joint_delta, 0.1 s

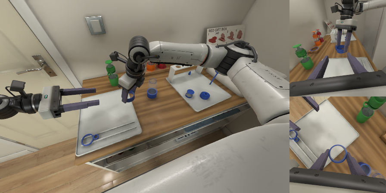R joints 87 33 -83 106 -101 81 33, 486 -64 967, 23 19 -96, 65 -76 0, 65. L joints 56 58 -64 99 -43 47 -72, 491 86 1016, 14 -94 -32, -99 -15 0, 72. Torso joints 375. Base. Head -20 49. Camera 143 -27 1341, 62 -23 -75, -34 -94 0

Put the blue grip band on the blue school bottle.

R524548526493544525444495 L500500500500499500501500 B500500500
